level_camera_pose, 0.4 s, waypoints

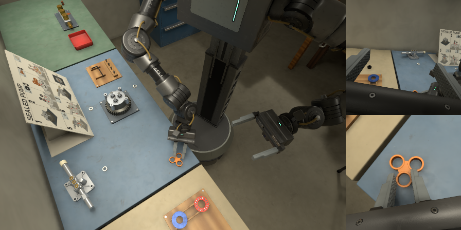R 36 851 338, -10 79 -61, -99 0 16, 26. L 223 564 274, -94 7 -33, -33 5 94, 110. Base. Camera 868, 1 84 54, 100 -1 0
R509713334490579439401500516026 L556641319406507467467505594110 B500500500

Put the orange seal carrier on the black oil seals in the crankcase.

R495686348486579440403500523018
